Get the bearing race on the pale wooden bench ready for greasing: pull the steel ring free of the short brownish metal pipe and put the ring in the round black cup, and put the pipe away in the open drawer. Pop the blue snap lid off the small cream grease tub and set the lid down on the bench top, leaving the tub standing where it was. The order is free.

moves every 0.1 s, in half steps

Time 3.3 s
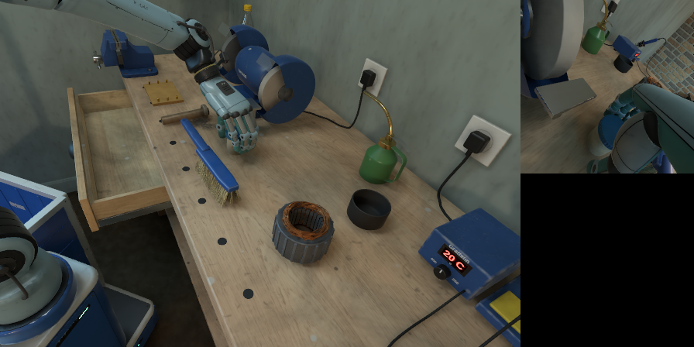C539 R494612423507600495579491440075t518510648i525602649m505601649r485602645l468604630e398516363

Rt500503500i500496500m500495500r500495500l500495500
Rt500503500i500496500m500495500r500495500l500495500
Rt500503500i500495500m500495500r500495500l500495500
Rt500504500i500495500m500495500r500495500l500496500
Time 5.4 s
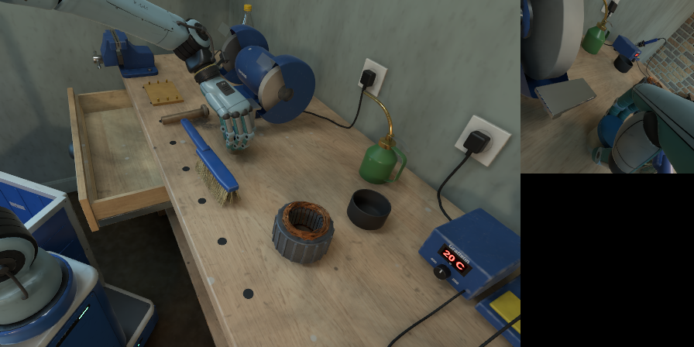C539 R494612423507600495579491440039t518528648i525584649m504583649r485576645l467579630e398516363

R500430500
R500398500
R496392499500502500500
R485400501
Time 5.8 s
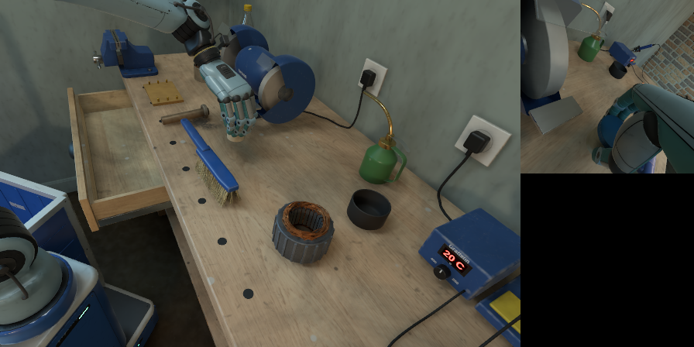C539 R494599423507600495579491440039t518528648i525584649m504583649r485576645l467578630e396514360

R467414501500506502500
R432440502498512502500
R397468503497520504500
R371490504495524505500
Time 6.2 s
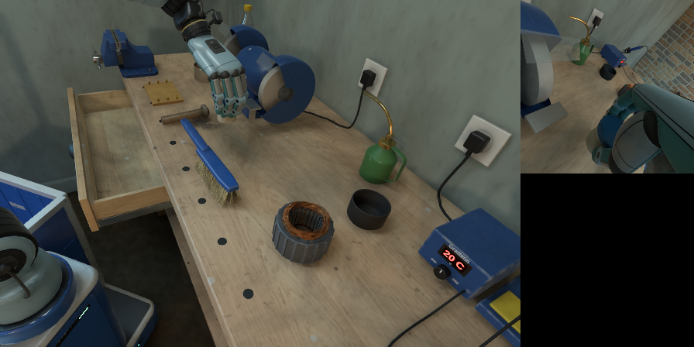C539 R487588423506600494577491436039t518528648i525584649m504583649r485576645l467578630e392513357

R356502505494526507500
R348506503494528507500
R346508505494528507500
R346508503494530507500
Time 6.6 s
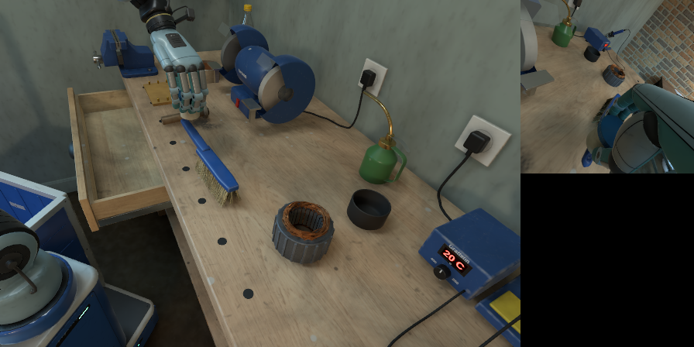C539 R461588423503600491565491425039t518528648i525584649m504583649r485576645l467578630e387512354

R348510503494530509500
R352514504496530509500
R360520504496528509500
R383534502496522507500
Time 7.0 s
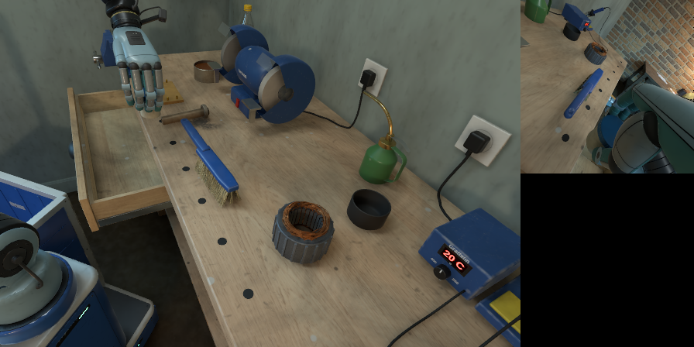C539 R437590423498599489553491416039t518528648i525584649m504583649r485576645l467578630e384512353

R412552502497516505500
R448574503
R475592503
R493604503499502504500
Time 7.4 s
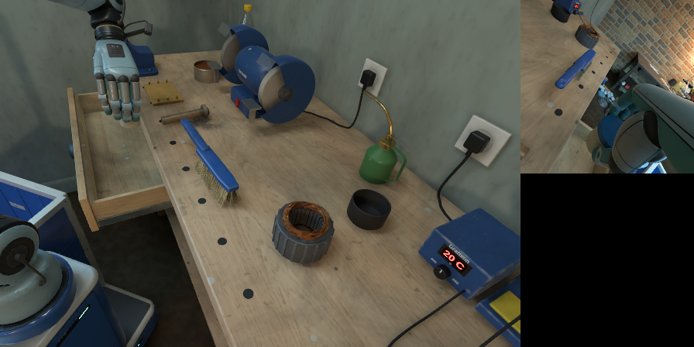C539 R426600423496599488547491412039t518528648i525584649m504583649r485576645l467578630e384513355

R502604502
R504594503
R504576501
R502550500
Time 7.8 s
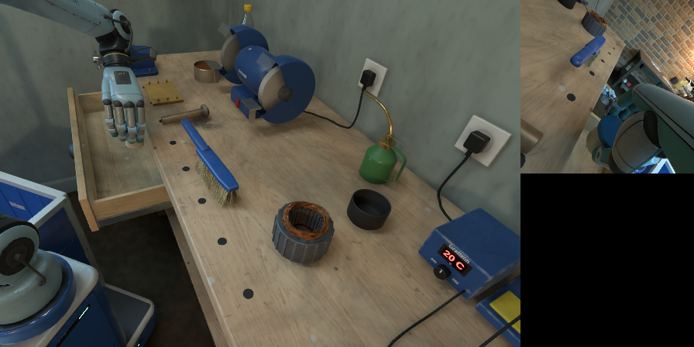C539 R426616424495599487547491412039t518528648i525584649m504583649r485576645l467578630e385515361

hold
hold
hold
hold
R507504504
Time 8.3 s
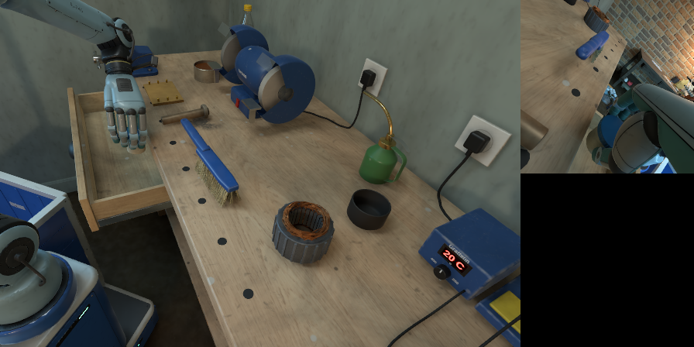C539 R427619424495599487547491412039t518528648i525584649m504583649r485576645l467578630e386516362

R515508507
R520512510
R520514510
R513518507
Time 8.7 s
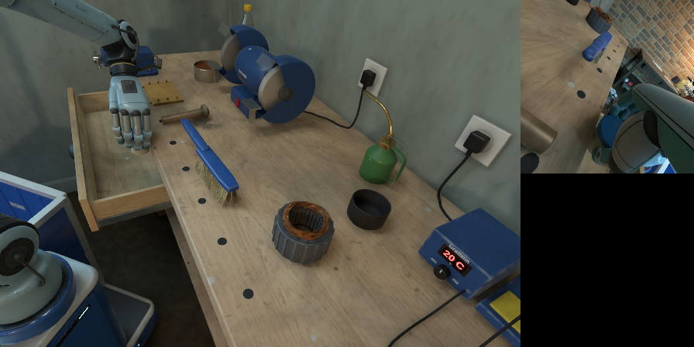C539 R429620425494599487547491412039t518528648i525584649m504583649r485576645l467578630e387516365

R507520504
R505520503
R504516503
R504514501
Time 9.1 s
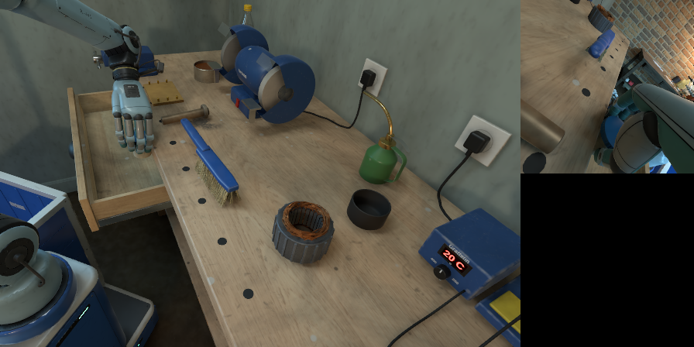C539 R430623426495599487547491412039t514528647i524584649m504585650r485576645l467578630e387517366

R502512500
R502510500m502480492
hold
hold
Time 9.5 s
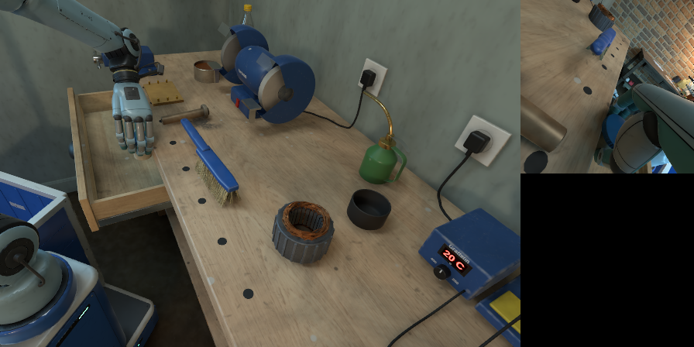C539 R430625425495599487547491412039t515528647i525584649m505585650r485576645l467578630e388517367

hold
Rt510549479
hold
R504496503
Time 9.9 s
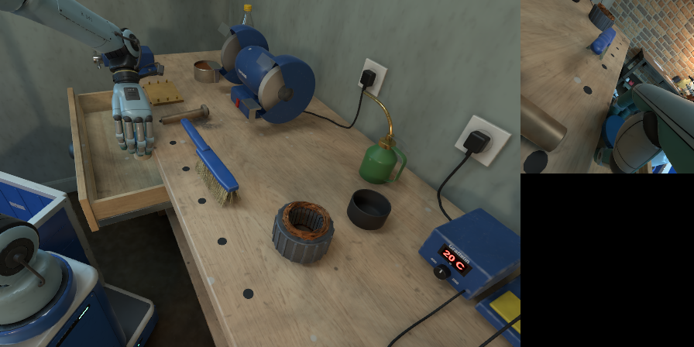C539 R430625425495599488547491412039t515528647i525584649m505584650r485576645l467578630e388517367

R502490500
R500482500
R498474500
R495468497t510549479
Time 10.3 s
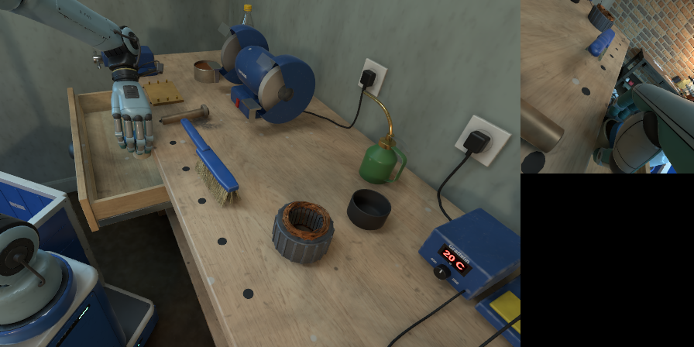C539 R429623425495599488547491412039t516528648i525584649m505584650r485576645l467578630e387517366

R489464496
R485460493
R485454493
R489458494
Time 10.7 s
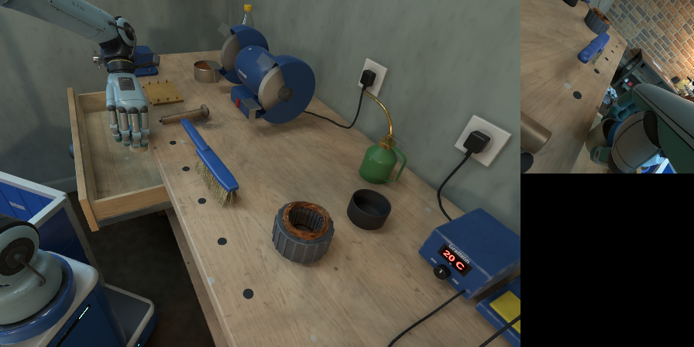C539 R428618425495599488547492412038t521527648i525584649m505583649r485576645l467578630e386515362

hold
hold
hold
Rt503549479m500483494
hold
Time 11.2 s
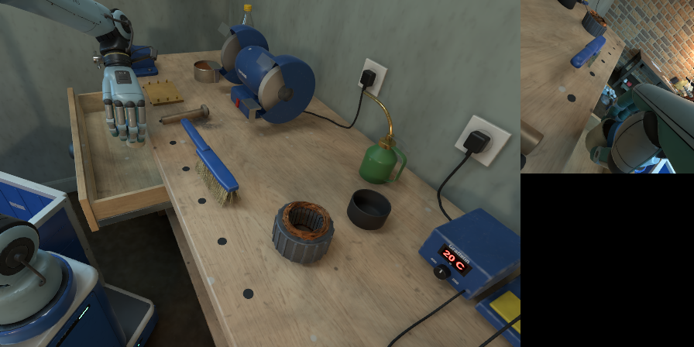C539 R427614424495599487547491412038t521527648i525584649m505582649r485576645l467578630e385515360

R500496500
R502478500500500508500
R502458500500500518500
R504442499501500525500
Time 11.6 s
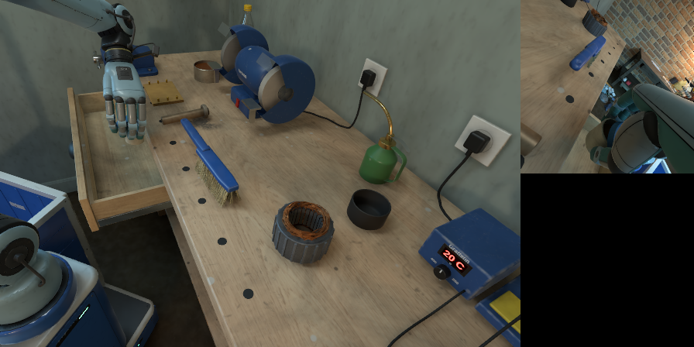C539 R427610424489599488547494412038t521527648i524584649m504582649r485576645l467578630e385514360

R504436499501500527500t502549479
R504426499500500520500
R504418501501500515500
R510418500500500508500
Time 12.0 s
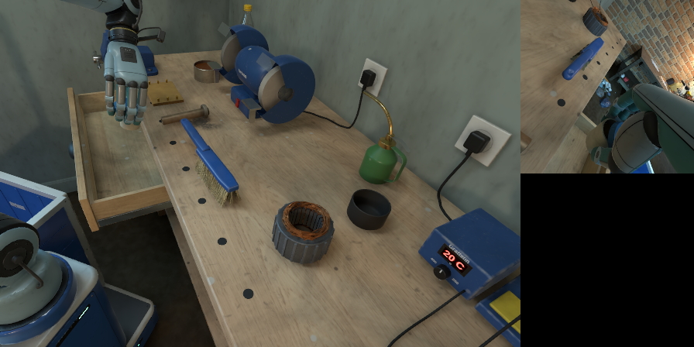C539 R427598424478597488548500412038t520527648i524584649m504582649r485576645l467578630e386513357

R523424499501498506500
R543442499500494502500
R564458497502488500500
R582476497503482496500
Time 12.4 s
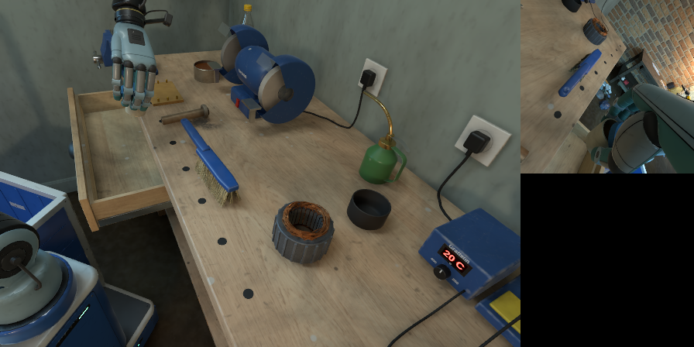C539 R434589424477597488551501414038t520527648i524584649m504582649r485576645l467578630e386512356

R597488494503480495500t502549479
R605494495504478493500
R609498494502480492500
R609498494502478492500
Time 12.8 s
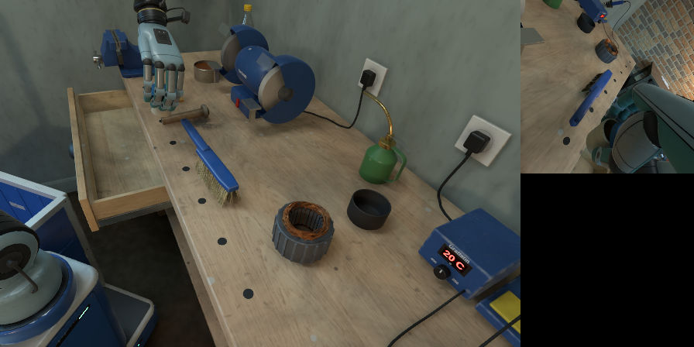C539 R451588423481597487560501420038t518528648i525584649m504583649r485576645l467578630e389513358

R609498494504480493500
R609498494504478493500
R611498495504478493500
R611498495504478491500
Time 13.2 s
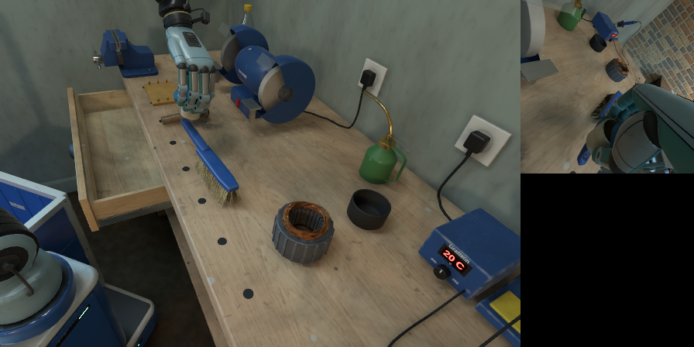C539 R469587423485598487569501428038t518528648i525584649m504583649r485576645l467578630e392513360

R609498494504480491500
R608500494504480491500
R601506495504480493500
R587516496504482493500
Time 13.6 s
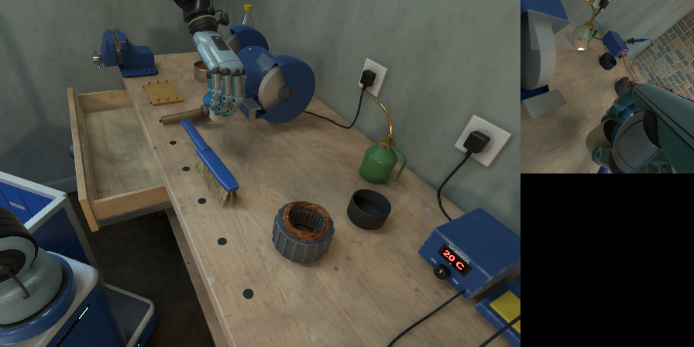C539 R486588422490599487577500436038t518528648i525584649m504583649r485576645l467578630e397514362

R566528497503486495500
R543544499501492494500
R525560499
R510570500501498496500
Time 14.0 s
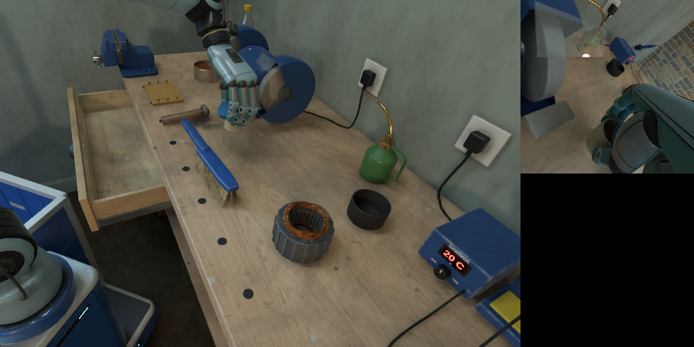C539 R493595422492599487580499440038t518528648i525584649m504583649r485576645l467578630e400515364

R504574501
R500572500503500496500
R498568500503500496500
R496554499504500493500
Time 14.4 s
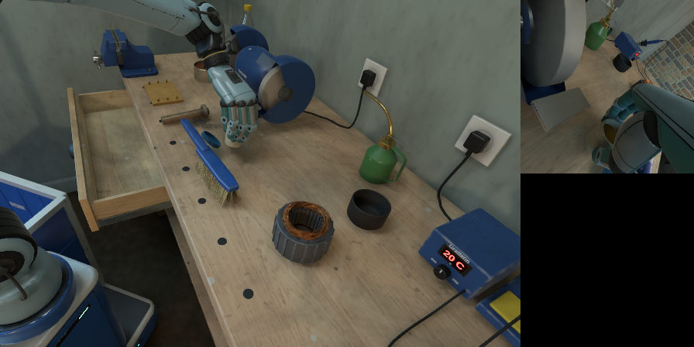C539 R493605422494599488580498440038t518528648i525584649m504583649r485576645l467578630e401517365

R496538499504500489500
R496526499505500485500
R496518499507502485500
R498512500506502489500
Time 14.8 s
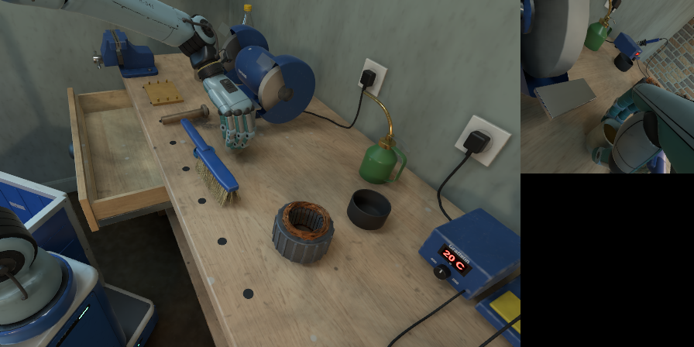C539 R493611422501600492580494440038t518528648i525584649m504583649r485576645l467578630e400517364

Rt502549479m502482493
R500502500501500496500
hold
hold
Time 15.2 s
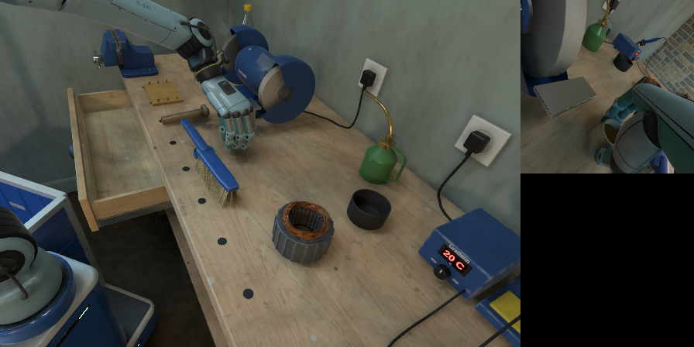C539 R493612422504600492579493440039t515528647i525583649m505584649r485576645l467578630e399517364

Rt507548480m501480493
Rt503526493i499483496m500489497
Rt501500500i499500500m500499500
Ri500501500m500501500r500501500l500501500
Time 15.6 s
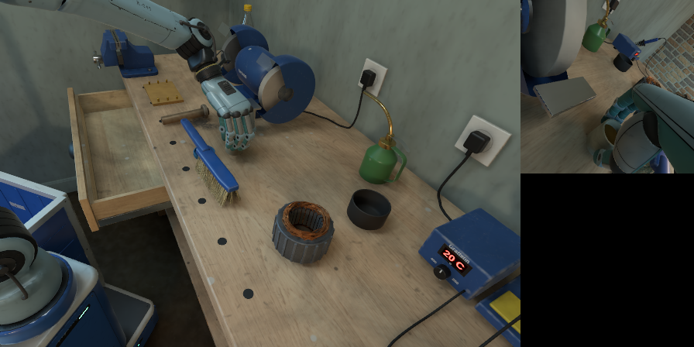C539 R493612422504600492579492440042t515525648i525584650m505585650r485576645l467578630e399517364

Rt500500499
Ri500501500m500501500r500502500l500502500
Rt499500500i500501500m500501500r500502500l500502500
Rt500497500i500505500m500505500r500505500l500506500
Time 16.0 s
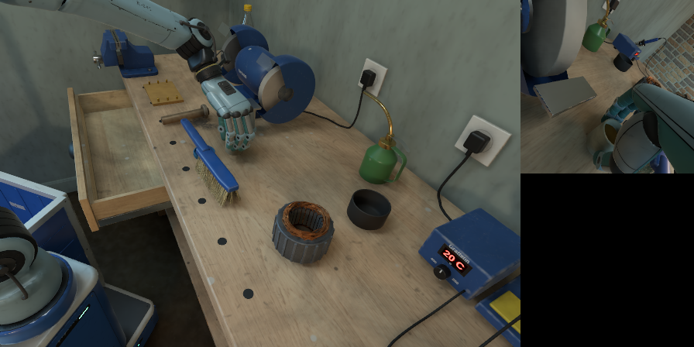C539 R493612422504600492579492440045t515524647i525586650m505586650r485578645l467580630e399517364

Rt502493500i500508499m500508499r500512500l500512500
Rt503492500i500509499m500509499r500514500l500514500
Rt502492501i500509500m500509500r500514500l501511500
Rt501496500i500504500m500505500l500508500
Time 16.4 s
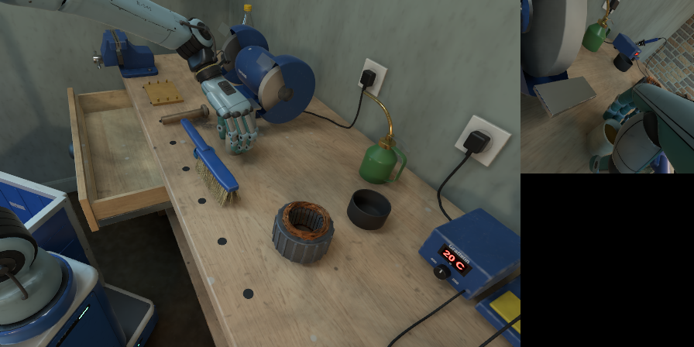C539 R493612422504600492579492440066t517515648i525598649m505598649r485595645l468597630e399517364

Rm500501500
R500486500t501498500i500501500m500501500r500503500l500503500
R500460498t500495500i500505500m500504500r500505500l501503500
R500436500i500504500r500505500
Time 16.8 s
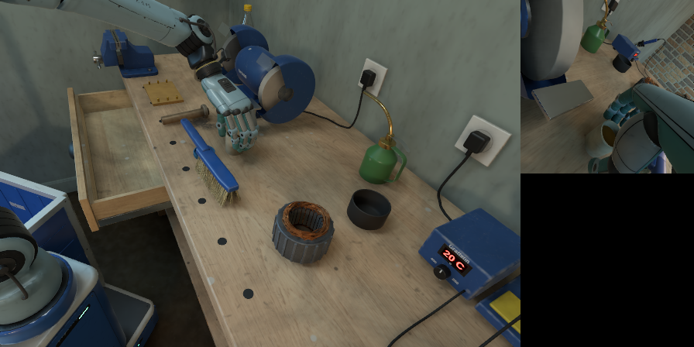C539 R493609422504600492579492439072t518511648i525601649m505601649r485601645l468602630e399517363

R500420502t500497500m500502500l500503500
R496420509l499503500
R490422520
R487438522
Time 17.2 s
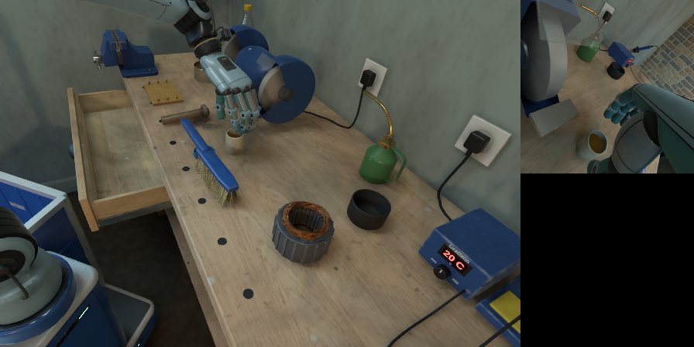C539 R493597423504600492579492439075t518509648i525602649m505602649r485603645l467606630e397515361

R490462518
hold
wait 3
Rt500499500i500502500
Rt500495501i501507501m500504500r500492499l501498500
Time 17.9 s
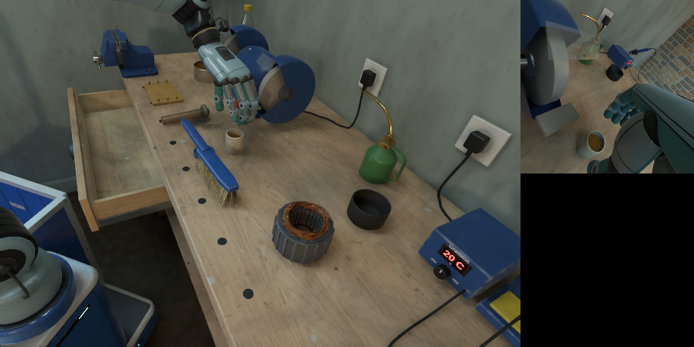C539 R492593425504600492579492440076t518509648i525602649m505602649r485603645l467605630e396515361

Rt500487501i502515501m501511501r501467487l503477501
Rt500482500i502514501m502518501r502448459l507449483
Rt500485499i502513499m502517500r502459442l507448457
Rt500491498r502483453l504470446
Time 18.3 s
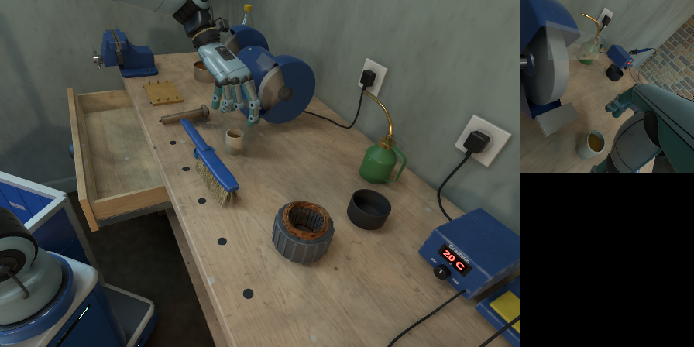C539 R492593425504600492579492440113t517490648i528621650m507620650r487549602l474552610e396515361

Rl500494462
Rl500502484
Rr500500498
R485498513500504500500t500508501i500497500m500497499l501501498
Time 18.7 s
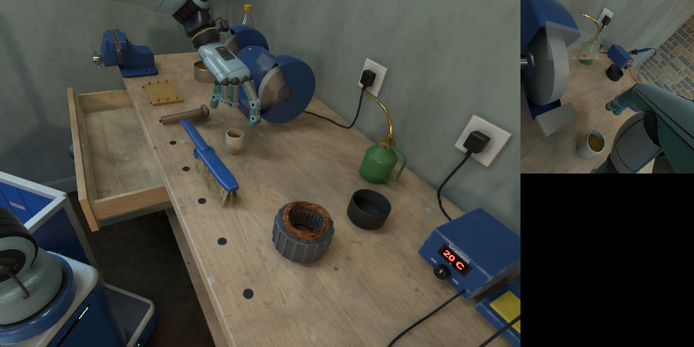C539 R492593425504600492579492440115t517487647i528622649m507624649r488547579l474546572e396515361

R459494538500512500500t500512502i500494500m500494500
R432492561500520498500t500513501i500492500m500491500
R417492577500526498500t500511500i500493498m500490500
R408492579502528498500t500510500i500493499m500489500
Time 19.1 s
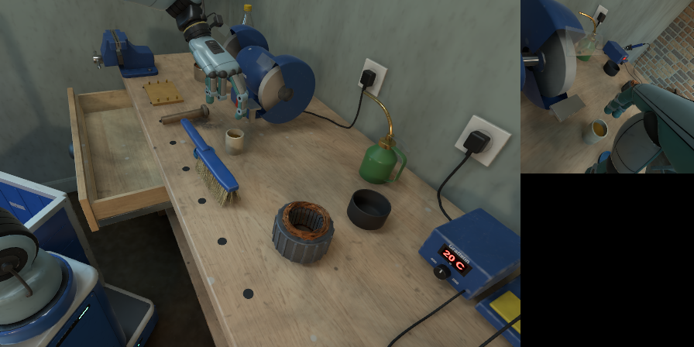C539 R483592433504600492574492433093t518502648i528611650m507614649r488547579l475547571e396516366

R404494576507530497500t500510500i500492500m500490500
R401496573511532498500t500510500i500491500m500490500
R400500569515532497500t500510500i500490500m500490500
R401502565517534497500t500509500i500489500m500489500
